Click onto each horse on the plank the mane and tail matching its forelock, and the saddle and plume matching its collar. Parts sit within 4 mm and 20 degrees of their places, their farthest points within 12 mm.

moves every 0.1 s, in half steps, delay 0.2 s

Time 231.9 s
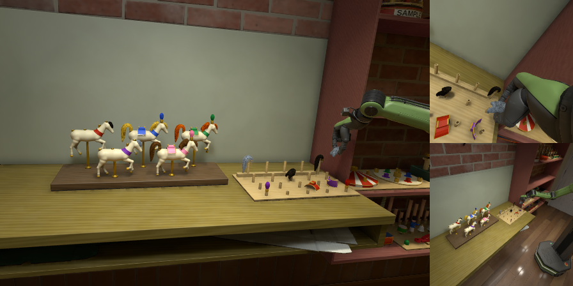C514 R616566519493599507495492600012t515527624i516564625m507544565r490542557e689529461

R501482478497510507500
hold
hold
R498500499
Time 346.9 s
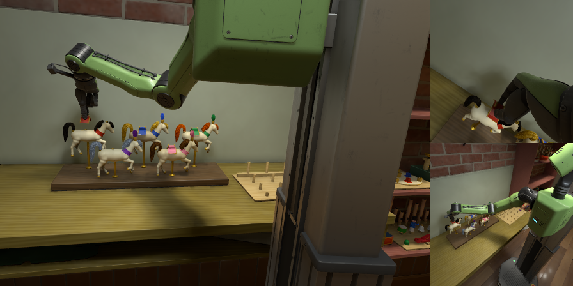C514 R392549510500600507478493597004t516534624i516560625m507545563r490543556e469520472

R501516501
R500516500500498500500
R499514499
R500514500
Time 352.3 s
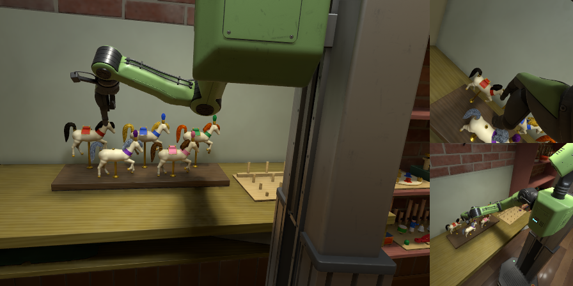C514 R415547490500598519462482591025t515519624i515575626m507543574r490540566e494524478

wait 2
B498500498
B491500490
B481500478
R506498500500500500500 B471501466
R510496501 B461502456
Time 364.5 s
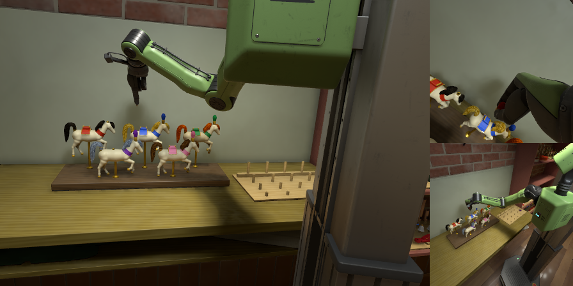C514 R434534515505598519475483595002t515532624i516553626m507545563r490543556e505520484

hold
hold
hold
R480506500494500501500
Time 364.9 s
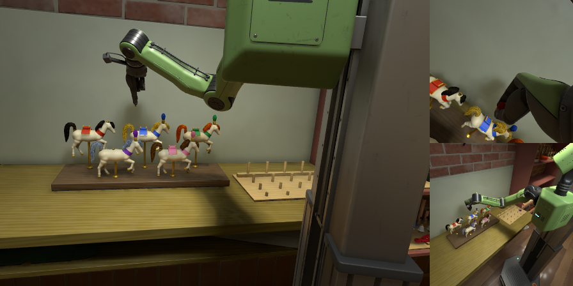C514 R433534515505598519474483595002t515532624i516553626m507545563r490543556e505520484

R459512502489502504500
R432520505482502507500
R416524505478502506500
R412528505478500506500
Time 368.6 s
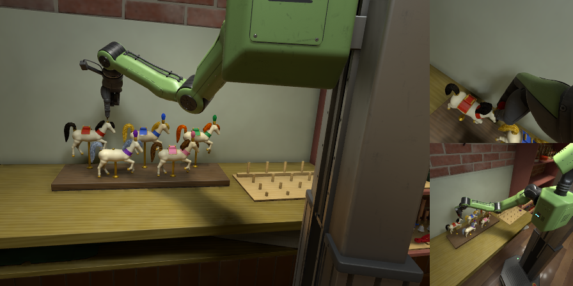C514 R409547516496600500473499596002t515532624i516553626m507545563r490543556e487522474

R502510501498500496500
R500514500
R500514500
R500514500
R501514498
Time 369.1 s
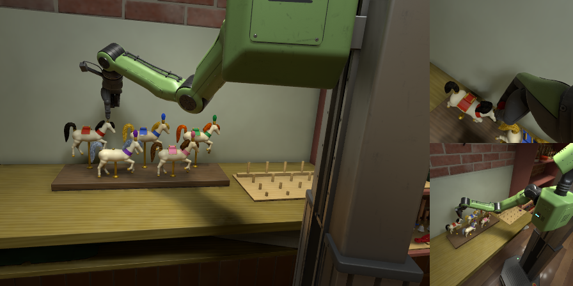C514 R409549516497600499473500596002t515532624i516553626m507545563r490543556e486522473

Rt501511497i502487495
R500504497500500500500
hold
hold
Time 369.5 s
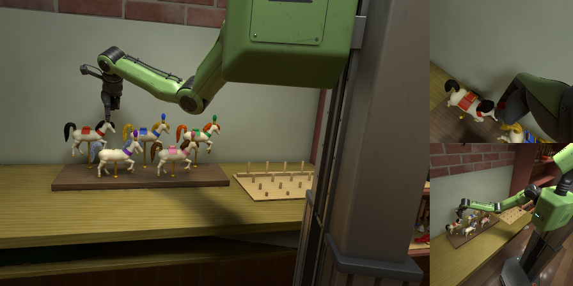C514 R409551516497600499473500596002t515532624i516554626m507545563r490543556e487523473

Rt501509498i502490497
Rt500503499i500497499
R501502498t500499500i500501500
Rt500498500i500502500
Rt500496500i500503500
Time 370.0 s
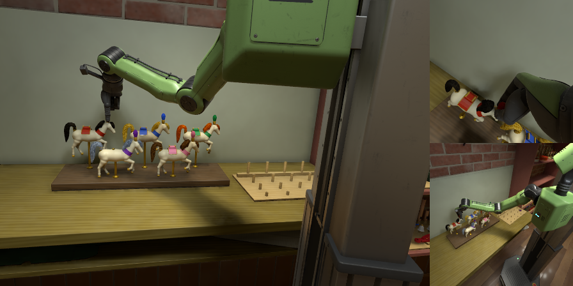C514 R409551516497600499473500596003t515532624i516554626m507545563r490543556e487523473

Rt500495500i499504500
Rt500495500i498511499m500499505r500498504
Rt500499500i499508499m500499504r500499505
Rt500502500m500500505r500499505
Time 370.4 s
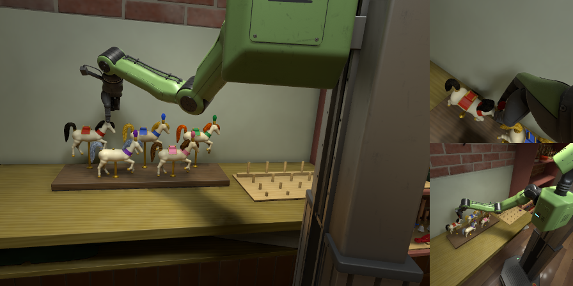C514 R409552516497600499473500596009t515527624i516558626m507545563r490543556e487523473

Ri500501500m500500502r500499506
R498494499m500498505
R500462497r500499504
R501434496501500498500m499499504
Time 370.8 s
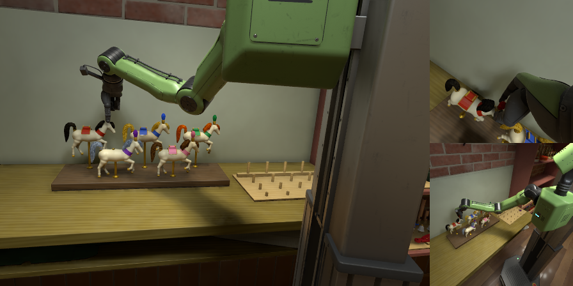C514 R409551516497600499473500596012t515528624i515565625m507545568r490541562e487523473

R502446497
Rm500501502
R501498498500500500500m500501502
R500500500
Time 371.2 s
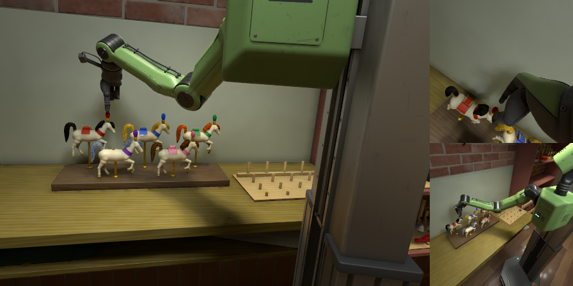C514 R409542515498600500473500596011t515529624i515565625m506543572r490540566e485520474

Rt500502501i500496500
Rt500503501i500495500
Rt500504500i501495500
Rt500505500i501495500
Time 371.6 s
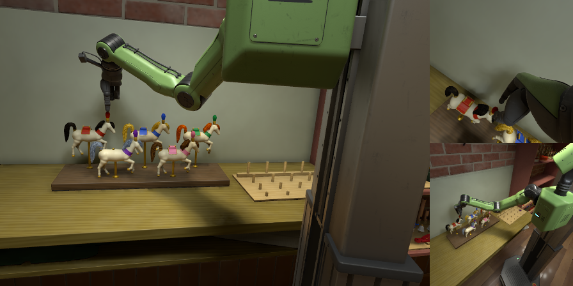C514 R409542515498600500473500596009t515529624i515563626m506543574r490540566e485520474

Rt500505500i501495500
Rt500504500i500495500
Rt500505500i500495500
Rt499505500i500495500
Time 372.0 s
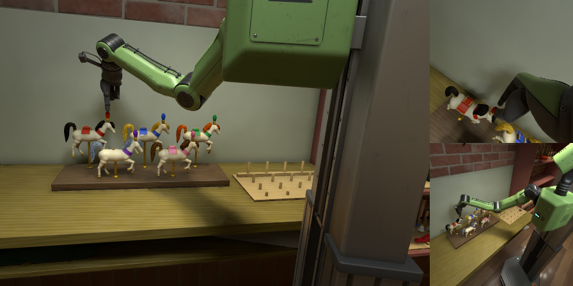C514 R409542515498600500473500596002t515534625i516558626m506544574r490540566e485520474

Rt500505500i501495500
Rt500505500
R500502500t500505498i501494498
R500508500i501494498m500500497r500500498
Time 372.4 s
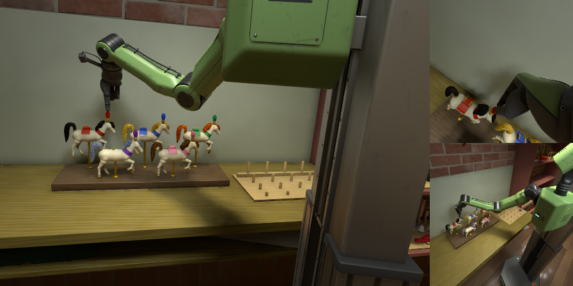C514 R409542515498600500473500596000t515540625i517552626m506544574r490540566e485520474

R500518503t501505498r500500497
R499522504m500500497
R499528504t501507498i501493498m500500497r500501497
R501536506t501508497i501492497
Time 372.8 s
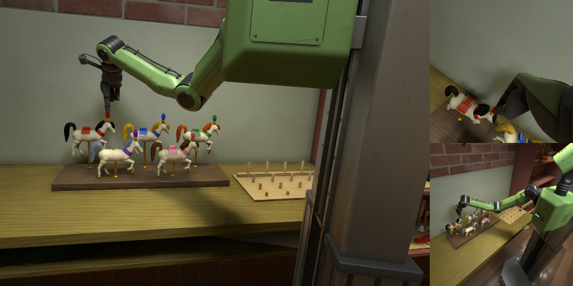C514 R409543515497600500473499596000t515540624i517551625m506544571r490540564e485520474

R500540507
R500542507m500500499r500500499
hold
hold
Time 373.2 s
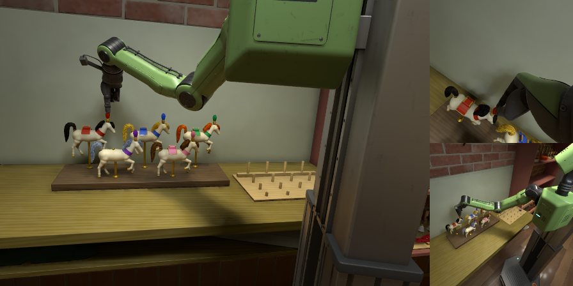C514 R409544516496600501473498596000t513538624i517549625m506544569r490541561e485520474

R502516501
R504494495
R502492497
Rt502509498i501492498m500500499
Rt502510497i501491497m500500498r500501499
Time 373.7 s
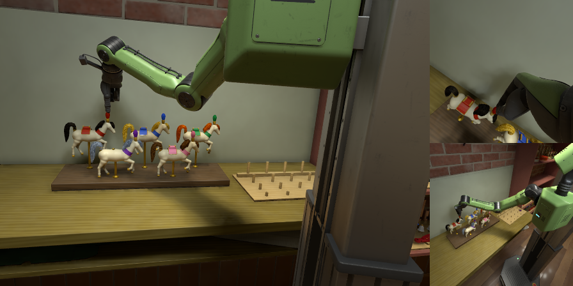C514 R409543515497600500473499596000t514540624i517549625m506544568r490541561e485520474

Rt503512497i502490496r500501498
Rt502509498i501494498m500500498
Rt503512497i502491497m500500499
R499500502t503516494i502486494m500501499r500500499
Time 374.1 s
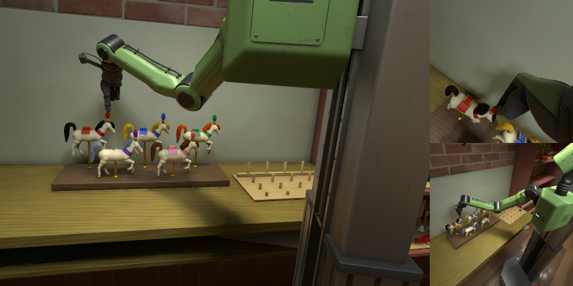C514 R409542515498600500473499596000t513540624i517549625m506544567r490542560e485520474

R499500502t503511496i501490496m500501499r500500499
hold
Rt504515494i503486494m500500499r500500499
Rm500500498r500501499
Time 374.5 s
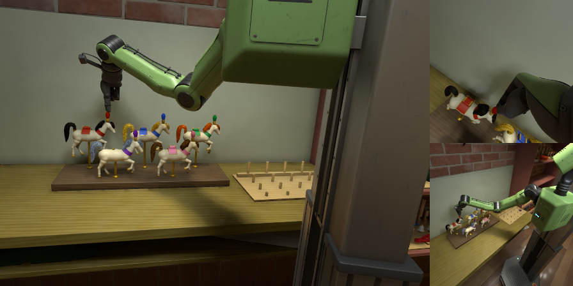C514 R409543515498600500473500596000t512541624i517550625m506544566r490542558e485520474

Rt504515495r500501498
R501490498t503509497i496490496m500500499r500500499
R502474501t503495500i495504500m500499504r500498503
R499464502t503479502i494519502m500500506r500500506
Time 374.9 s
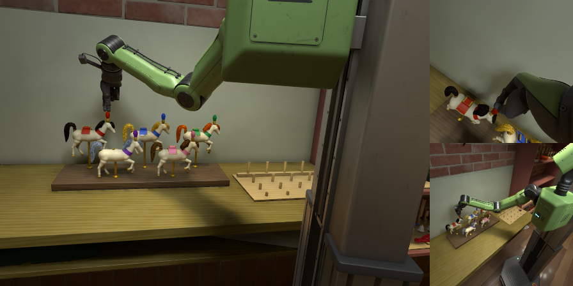C514 R409543516498600500473500596000t513545623i523546624m506545564r490543557e485520474

R500464500500500500500t505477502i498523502m500498508r500498509
R501472498t505479502i498526502m500500507
Ri498515500m500500502
R500496500500500500500t500495500m500501503
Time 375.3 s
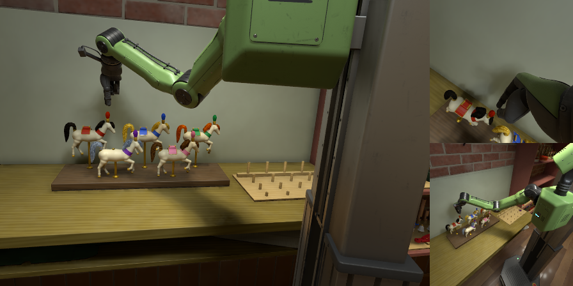C514 R409537516498600500474499596004t513532624i517557625m506544569r490542562e483518475

Rt501499501
Ri499500500m500500502
hold
hold
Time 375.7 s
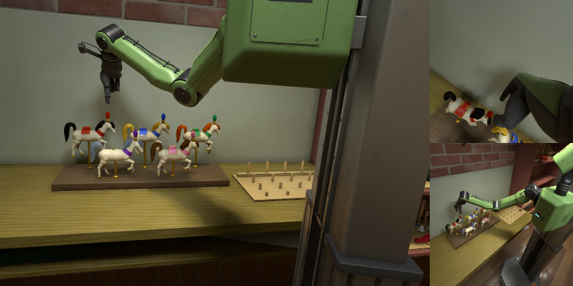C514 R409535516498600500474499596022t514521624i515572626m506544574r490540566e483518475

R502498497
hold
hold
hold
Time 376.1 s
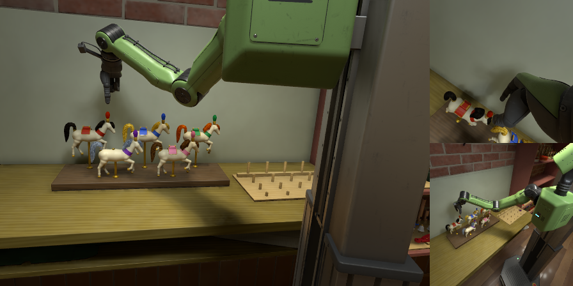C514 R409535515498600500474499596021t515522625i515572626m506544574r490540566e483518475

B498500501
B493500502
B484500505
B475500507
B467500509
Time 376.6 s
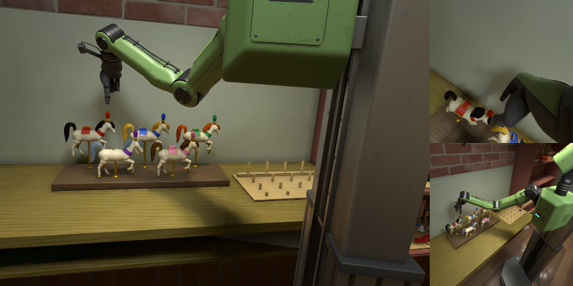C514 R409535515498600500473499596021t515522625i515572626m506544574r490540566e483518475

B460500511
B453500514
B446499517
B441499520
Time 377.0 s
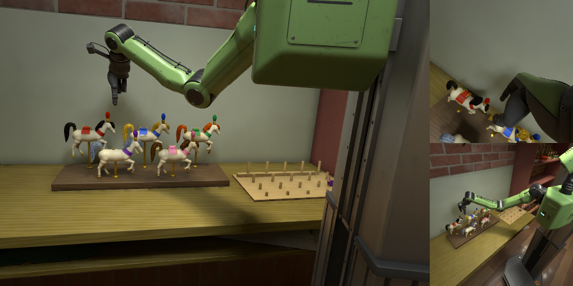C514 R418535509498600500471499596021t515522625i515572626m506544574r490540566e493518472

R503498497 B436499521
B432499522
B429499524
B427498525
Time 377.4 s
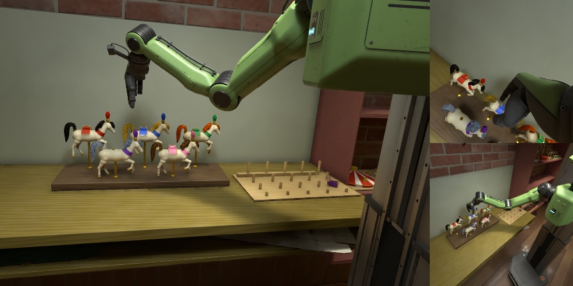C514 R433535502498600500466499594021t515522625i515572626m506544574r490540566e512518467

B426498525
B427498524
B428499523
B430499523
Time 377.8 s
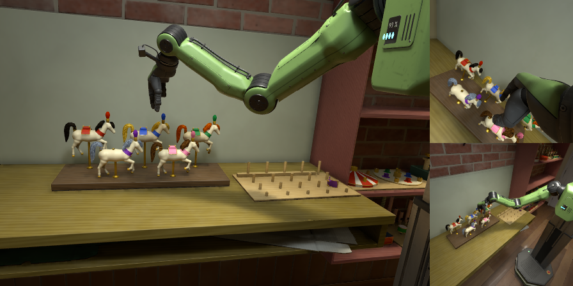C514 R454535491498600500459499591021t515522625i515572626m506544574r490540566e536518463

B433498523
B437498522
B442499518
B448499515
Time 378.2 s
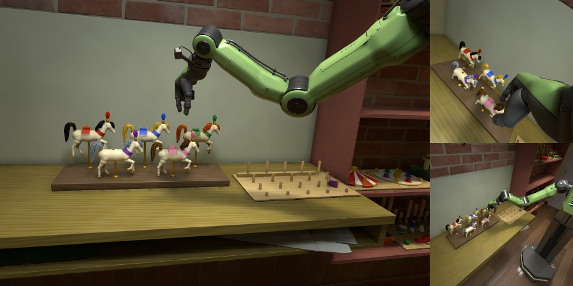C514 R479535482498600500452499588021t515522625i515572626m506544574r490540566e560518460

B455499515
B462499513
B469500509
B477500507
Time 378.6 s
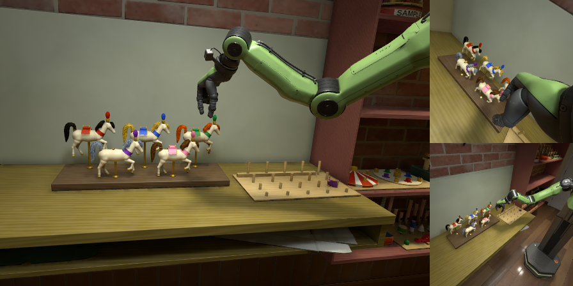C514 R495535478498600500448499586021t515522625i515572626m506544574r490540566e577518459

R498500501 B486500505
hold
hold
hold
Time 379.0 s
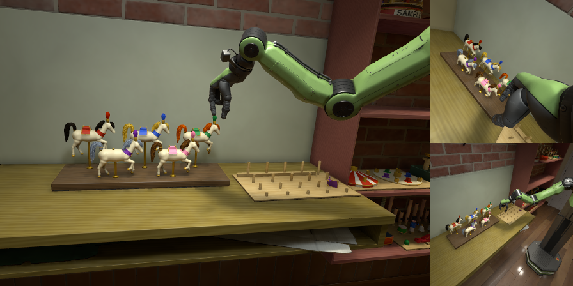C514 R504535476498600500446499584021t515522625i515572626m506544574r490540566e586518459

hold
hold
hold
hold
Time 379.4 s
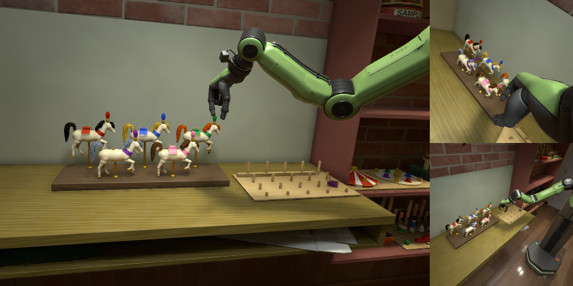C514 R504535475498600500446499584021t515522625i515572626m506544574r490540566e586518459

hold
R520510507502502493500
R543522515505506486500
R566536526507510480500
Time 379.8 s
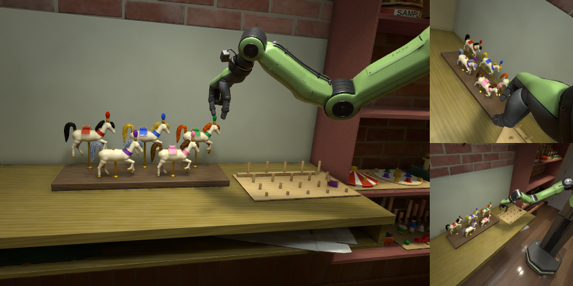C514 R504535475498600500446499584021t515522625i515572626m506544574r490540566e586518459

R582544532510512476500
R590548536510512473500
R590550536512512472500
R592550537513510473500
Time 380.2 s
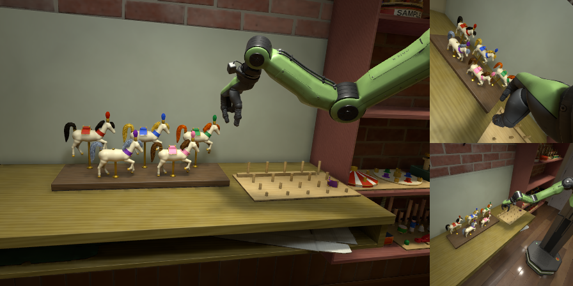C514 R517541480511599504451502587021t515522625i515572626m506544574r490540566e592520464

R593550536513508473500
R593548536516502474500
R592548534517496475500
R592550534515496477500
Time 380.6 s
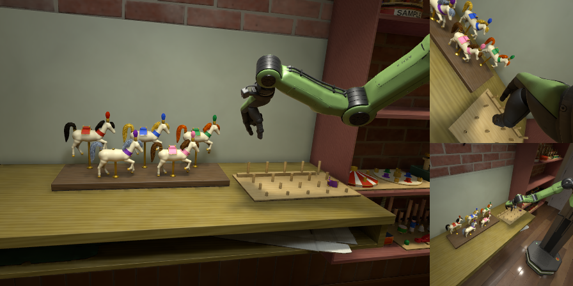C514 R537552488530595512458502591021t515522625i515572626m506544574r490540566e604523470

R594550533514498475500
R592550534511502475500
R590550536511504475500
R592550537510510476500
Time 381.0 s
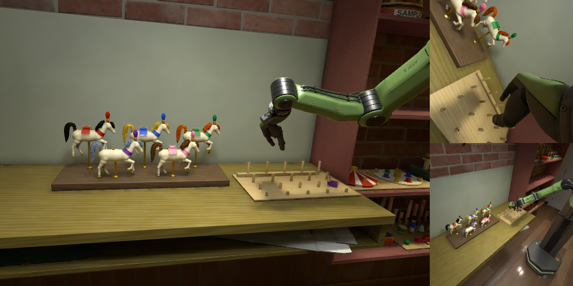C514 R557562496546586522456500590021t515522625i515572626m506544574r490540566e618524477

R593550536509514479500
R593550536510518480500
R592550537510520483500
R592550537510520483500
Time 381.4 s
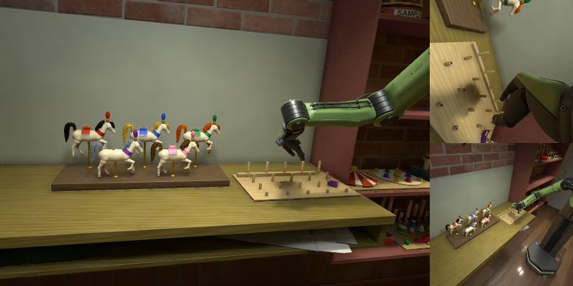C514 R577572503561575525462500593021t515522625i515572626m506544574r490540566e629524481

R588548535509514486500
R569536527507508490500
R547524517
R524512510502500496500
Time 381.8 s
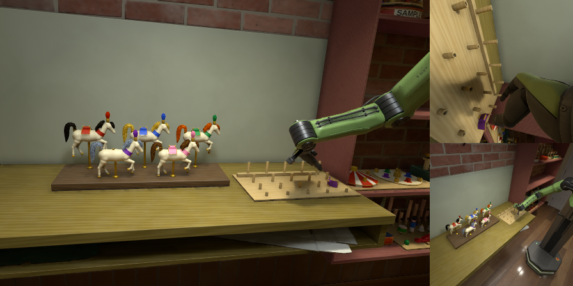C514 R594581510572566521474498596021t515522625i515572626m506544574r490540566e636524481

R510504503
hold
R500500500
hold
